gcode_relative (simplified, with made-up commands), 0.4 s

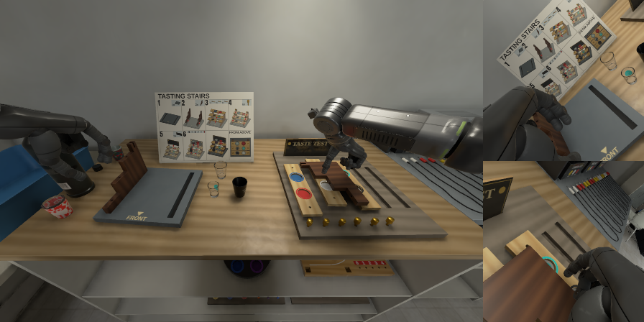R 580 -327 87, -1 0 -100, 22 -97 0, 54, tips 16 -1 124, 15 93 126, 6 43 74, -10 40 66, -22 39 60. L 404 301 235, 8 -3 -100, -96 26 -9, 36, tips 16 -21 124, 23 -72 125, 6 -72 126, -10 -40 66, -22 -39 60. Base. Head 0 29. Camera 148 1 431, 81 0 -59, 0 -100 0

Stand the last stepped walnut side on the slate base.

T1 G91 G1 X20.8 Y25.0 Z3.8 A0.1 B0.1 C23.8 S26.7
T1 M100 (thumb) 0.1 15.3 0.1
T1 M100 (index) 0.0 -14.4 0.0
T2 G91 G1 X-0.3 Y0.1 Z0.1 A0.0 B0.0 C0.0 S36.4
